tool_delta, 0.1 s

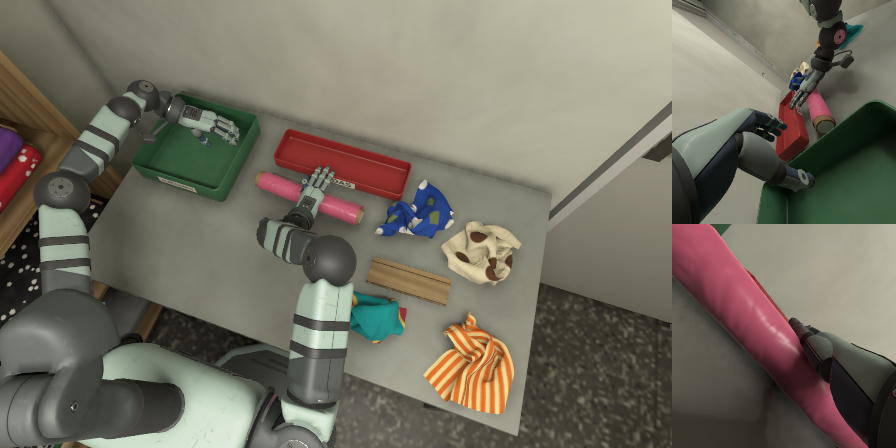R -65 958 509, 18 88 43, 35 -47 81, 26, tips 47 87 64, 23 121 81, 3 129 86, -14 122 82. L -303 840 610, 34 94 -5, -93 34 15, 70, tips 12 2 104, 18 -81 106, 3 -81 105, -11 -81 102. Base. Camera 957, -1 91 41, 100 1 0

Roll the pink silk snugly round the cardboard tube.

R499511509500500500501t501499500i500500500r500499501 L499500500500500500499t500500500i500500500m500500500r500500500
